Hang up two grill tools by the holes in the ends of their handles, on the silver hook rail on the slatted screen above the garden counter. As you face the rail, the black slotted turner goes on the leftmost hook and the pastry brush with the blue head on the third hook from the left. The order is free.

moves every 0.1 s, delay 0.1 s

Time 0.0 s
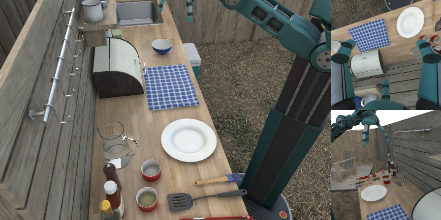C545 R518611509500600500440500420148t500416653i573542653m427542653e560577463

hold
R499501499501499499500t500506500i495497500m505497500
R498502498502497498500t500512500i490494500m510494500
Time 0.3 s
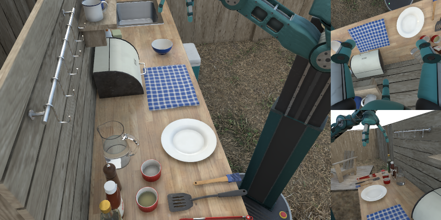C545 R518611509500600500440500420148t500416653i573542653m427542653e560577463

R496505496504494495500t500511500i490494500m510494500e491515494
R493508493506491493500t500509500i491495500m509495500e485529491
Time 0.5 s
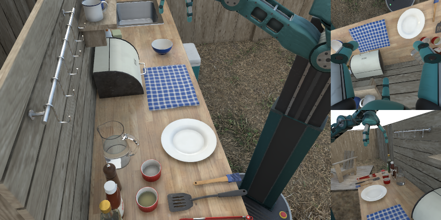C545 R517611509502600502442503418134t500425653i565538653m435538653e559577463

R490513487509486490500t500506500i491495500m509495500
R491517479512483487500t500505500i491495500m509495500
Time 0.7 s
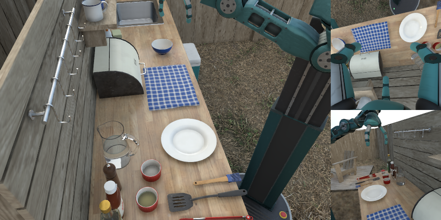C545 R516613508507599507449510414123t500430653i560535653m440535653e556583461

R496521471513483487500t500505500i491495500m509495500
R504520465511485490500t500507500i491495500m509495500
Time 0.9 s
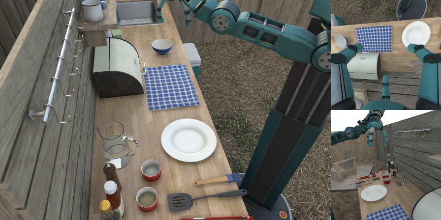C545 R514617503515597517462522410112t500433653i555532653m445532653e551595457

R511519463509487493500t500508500i491495500m509495500
R517519459508488495500t500508500i490494500m510494500
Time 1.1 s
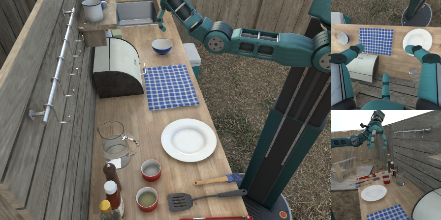C545 R515621496519595526473530409101t500437653i550529653m450529653e548610450

R522522453507488497500t500508500i490494500m510494500
R526524448506488499500t500508500i490494500m510494500
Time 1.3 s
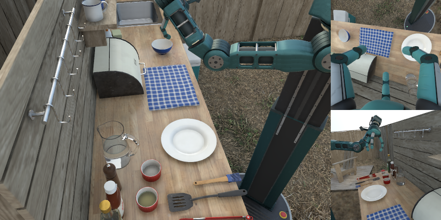C545 R518625488520592533482536409089t500442653i544525653m456525653e548623444

R528526445505488502500t500508500i490494500m510494500
R529528443503487504500t500508500i489494500m511494500
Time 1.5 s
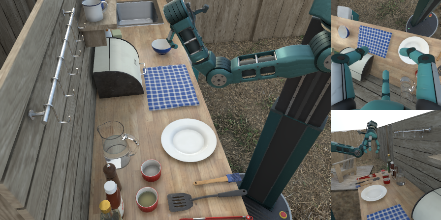C545 R524630477516591539490540409077t500447653i538522653m462522653e549636435

R528529444502486505500t500511500i489494500m511494500
R528530445500486507500t500512500i495497500m505497500
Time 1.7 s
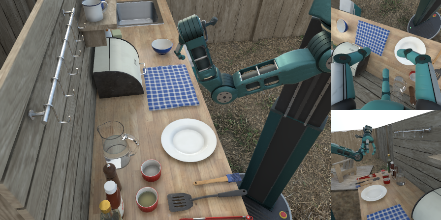C545 R529636465509590542497542409064t500452653i532518653m468518653e553647426

R526532445499485508500t500513500i496498500m504498500
R524534445498484509500t500506499i498499499m502499499
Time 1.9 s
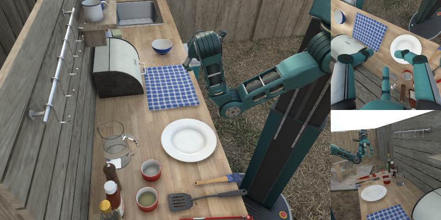C545 R534643454500590543504543410053t500460653i528516653m472516653e559657417

R521536446497483509500t500506498i489494496m511494496
R520537446496482509500t500503500i499499500m501499500
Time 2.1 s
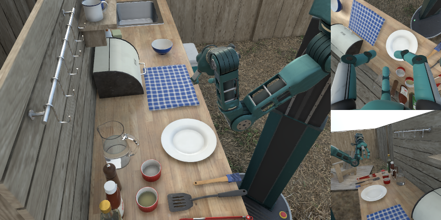C545 R539650442488590542512543411047t500465652i526515652m474515652e567665409

R519538447495482508500t500503499i497499499m503499499
R518540449494482508500t500510497i491495496m509495496
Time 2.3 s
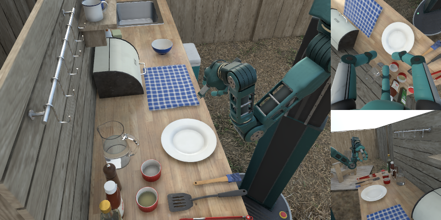C545 R542658431477590537521542412039t500468652i522513651m477513651e578673404

R516542451492483507500t500502501i503502501m497502501
R516544452491484505500t500502500i498499500m502499500
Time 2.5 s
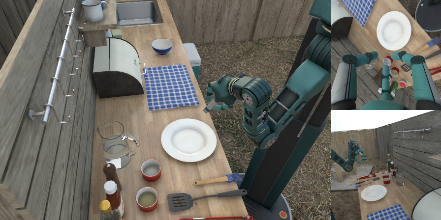C545 R545666420468590530530540414030t500473650i519511650m481511650e589680401

R515545453489486502500t500497502i508504503m493504503
R514547455488487500500
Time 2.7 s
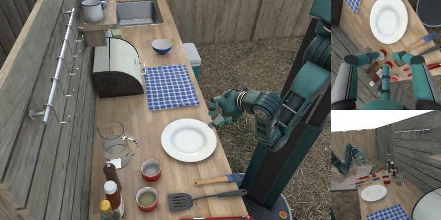C545 R548675410462590521538536415035t500472652i521512651m479512651e601685402

R513549456487490498500
R512552459486493495500
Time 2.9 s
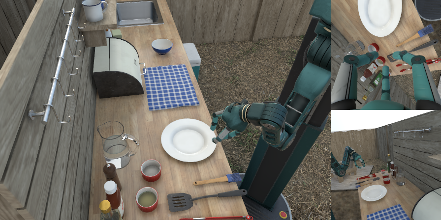C545 R551685400460591510546529416040t500471652i525514652m476514652e610689406

R512554462486497492500m499501500
R512555465486500490500
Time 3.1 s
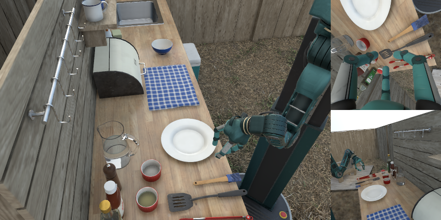C545 R553696392464593500550519416042t500470652i526515652m475514652e616690409

R512557467487503487500
R511556472488505486500
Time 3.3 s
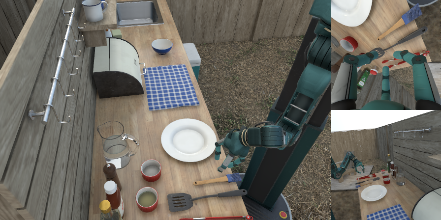C545 R556708384470595491550508414042t500470652i526515652m475515652e619691412

R509552478490507487500
R507542484493506490500
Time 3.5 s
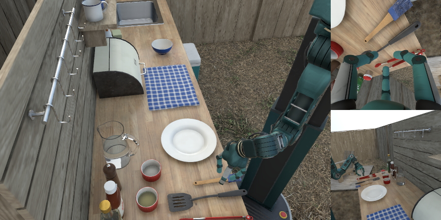C545 R558719378479597484547496412043t500470652i526515652m474515652e621691413

R504529490495504493500
R502517494497503496500
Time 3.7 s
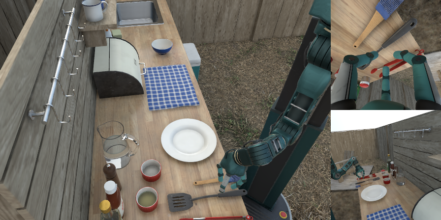C545 R560728375485597481543489410043t500470652i526515652m474515652e621692414

R501507498
hold
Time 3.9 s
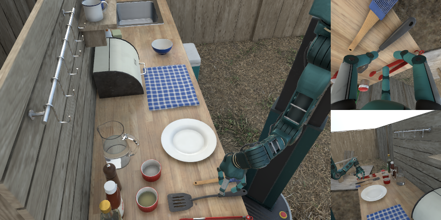C545 R560730374487597479540486410043t500470652i526515652m474515652e621692414

hold
R500504500500502498500
R500510499500504497500
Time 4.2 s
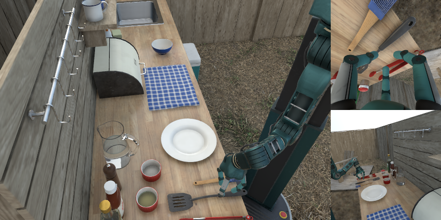C545 R560730374487597479541486410043t500470652i526515652m474515652e620692414

R500519498501508494500
R500525497503510493500
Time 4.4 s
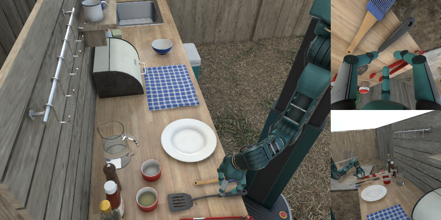C545 R560732374488597480538485409043t500470652i526515652m474515652e620691413

R500526497506508493500
R500524498508505494500
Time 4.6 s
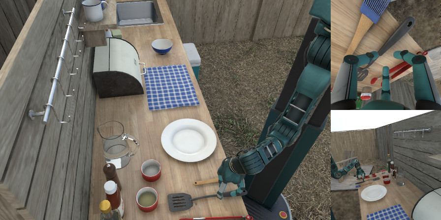C545 R560737374492598482530485406043t500470652i526515652m474515652e618691411

R500517498508502496500
R500510499506501498500
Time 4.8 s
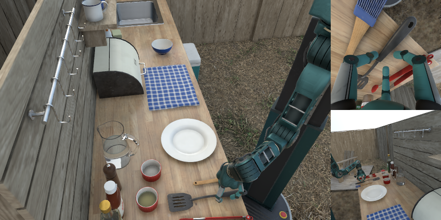C545 R560743373496599488526489404043t500470652i526515652m474515652e615690409

hold
R500502500501500500500
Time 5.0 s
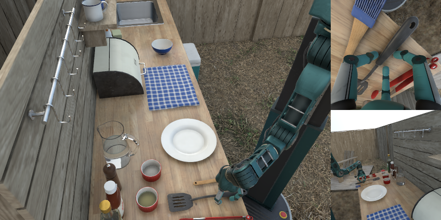C545 R560745373498600492525493403042t500471652i526515652m474515652e613690406

hold
Rt500499501
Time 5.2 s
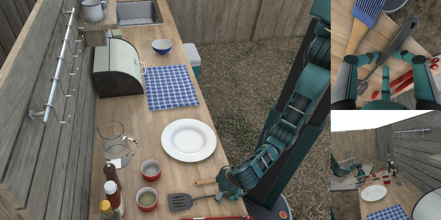C545 R560745373498600493525494403042t500471652i526515652m474515652e613689406

Rt500501501i498499500m502499500
Rt500504500i496498500m504498500
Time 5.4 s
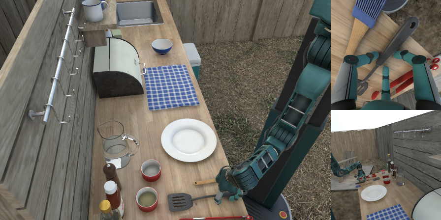C545 R560745373498600494525495403042t500471652i526515652m474515652e613689406

Rt500504500
Rt500505500i496497500m504498500
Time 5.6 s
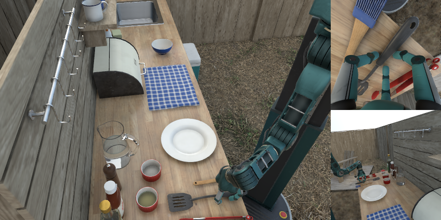C545 R560745373497600494525495403037t500473652i524514652m477514652e613689406

Rt500504500i496497500m504498500
R501502499t500499500i495497500m504498500
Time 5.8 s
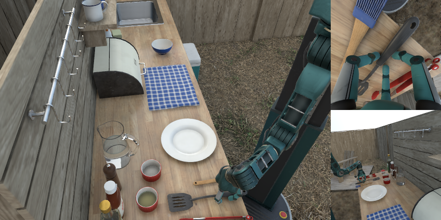C545 R560745373497600494525495403034t500475652i522513653m479512652e613689406

Rt500499500i495497500m504498500
Ri495497500m504498500
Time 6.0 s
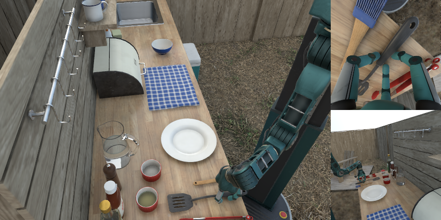C545 R560745373497600494525495403031t500474652i520512653m481511652e613689406

Ri494497499m504498500
Ri494497499m504498500
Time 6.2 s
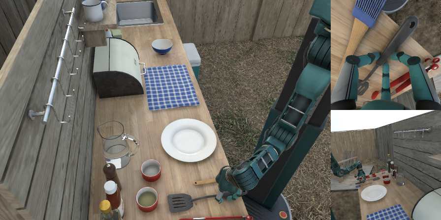C545 R560745373497600494525495403028t500474652i518510653m483510652e613689406

Ri494496499m504497500
Ri494497499m504497500
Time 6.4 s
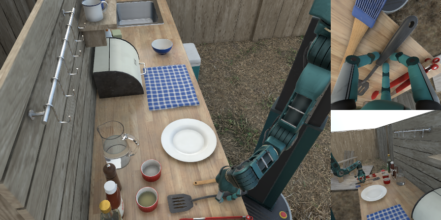C545 R560745373497600494525495403025t500474652i516509653m485509653e613689406

Ri494497499m505497500
Ri494496499m505497500
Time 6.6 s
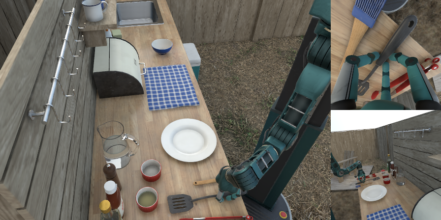C545 R560745373497600494525495403022t500473652i514508653m488507653e613689406

Ri494496499m505497500
Ri493496499m505497500
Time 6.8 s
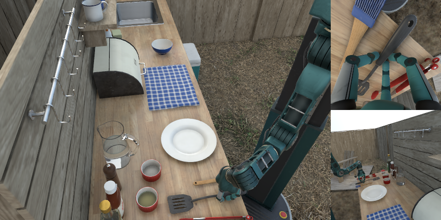C545 R560745373497600494525495403019t500473653i513508654m490506653e613689406

Ri493496499m501500500
Ri493496499m500500499
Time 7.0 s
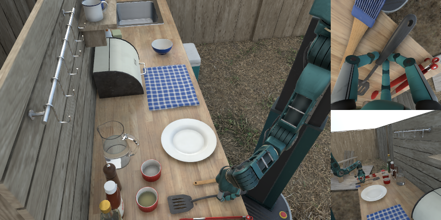C545 R560745373498600494525494403017t500472653i511507654m492505654e613689406

Rt500506498i492495495m508496496
Rt500516494i480488486m520488487
Rt500526488i470483475m529483477
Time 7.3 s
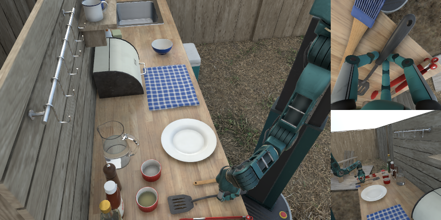C545 R561745373498600493525494403015t500472653i509505654m492505653e613689406

Rt500529486i469482473m530483474
hold
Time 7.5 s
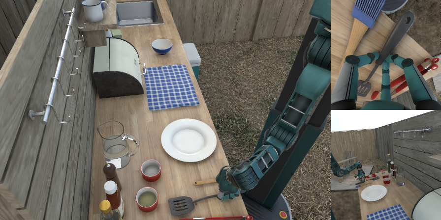C545 R561745373498600494525494403010t500473652i507504652m495503652e613689406

Rt500528486
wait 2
R500497500498498501500
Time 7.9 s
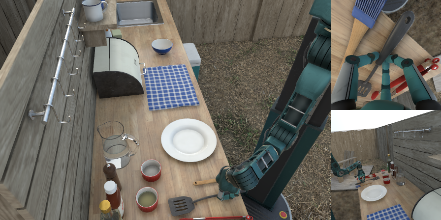C545 R560745373498600494525495403009t500473652i506504652m495503651e613689406

R500492501496497502500
R498483502493497504500
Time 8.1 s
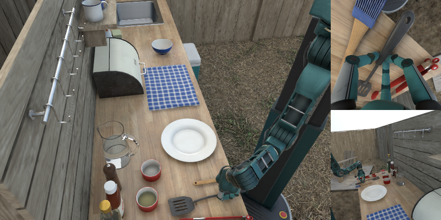C545 R560745373497600493526494404009t500473652i506504652m495503651e613690406

R495474502490498507500
R494466503487501510500
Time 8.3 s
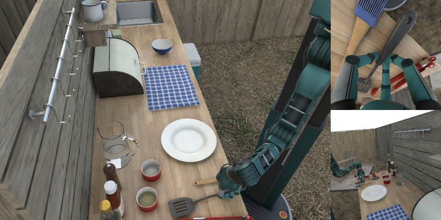C545 R560742373495599489528491404009t500473652i506504652m495503651e615690408

R493460502484505512500
R493456500481510514500
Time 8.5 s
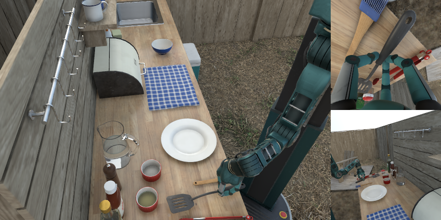C545 R559735373488597480529484406009t500473652i506504652m495503651e618691412

R492454499478513514500m528483475
R492454498477516513500
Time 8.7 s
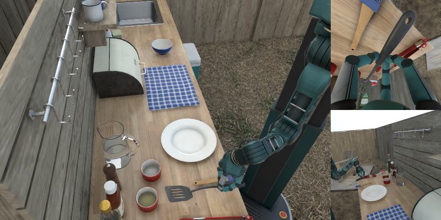C545 R557726373477592469525475406009t500473652i506504652m495503651e621692415

R491454497476517513500m528482475
R490455496476519512500m528482475
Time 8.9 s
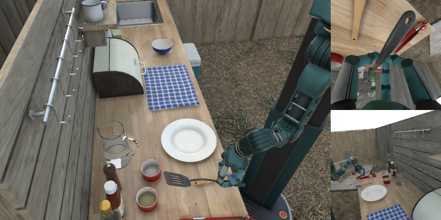C545 R555716373464583458518462409009t500473652i506504652m495503651e624692418

R489456496476519510500m528482475
R487458496476520508500m528482475
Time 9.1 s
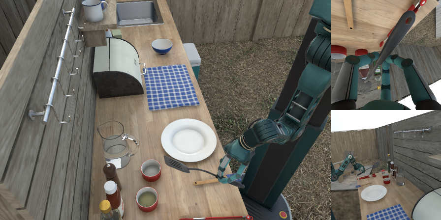C545 R552706372451571450510448415009t500473652i506504652m495503651e626692419

R485460496476520506500m527482475
R483461495475521505500m527482475
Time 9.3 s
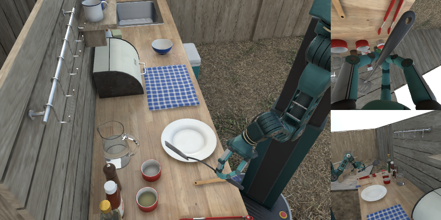C545 R549697371439559447503435424009t500473652i506504652m495503651e626692419

R482461494475521505500m527482475
R480462493475520504500m527482476
